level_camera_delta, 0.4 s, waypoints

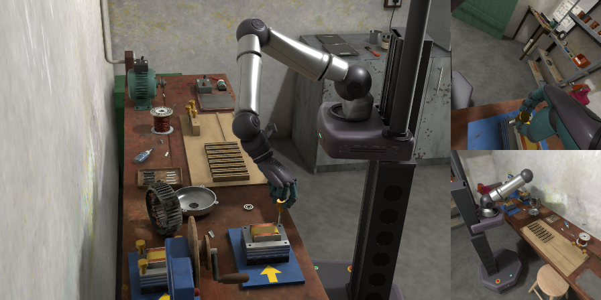R 169 837 1301, 0 100 0, 83 0 -55, 18, tips 17 29 124, 24 62 125, 6 62 125, -10 42 58, -22 42 52. Base. Camera 994, 1 46 89, 100 -2 0

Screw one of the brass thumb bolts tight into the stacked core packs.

R501503500500500500485t501506499i499496499m500497499r500499500l501499501 B500500500
